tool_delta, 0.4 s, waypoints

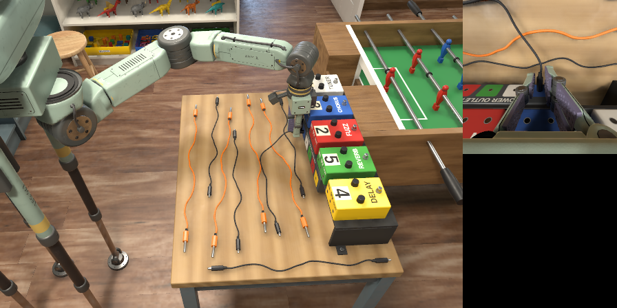R 192 787 837, 5 100 0, -5 0 100, 17. Base. Camera 843, 0 73 68, 100 0 0

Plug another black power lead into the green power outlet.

R526503467500500495519 B500500500
